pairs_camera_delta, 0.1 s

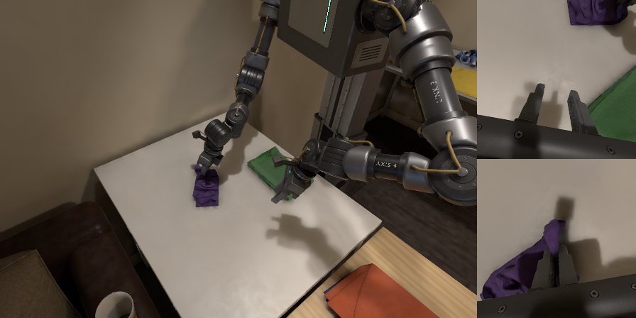R -133 47 1134, -31 65 69, 41 -57 72, 8. L 119 109 895, -45 58 68, 24 -66 72, 36. Base. Camera 1627, 0 -74 -68

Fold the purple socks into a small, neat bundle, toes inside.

R: position x=+1 y=-11 z=-22 rotation rx=+0.0 ry=-3.3 rz=-3.8 grip=-4 | L: position x=-1 y=+0 z=+0 | base forward=+0 left=+0 turn_left=+0.0
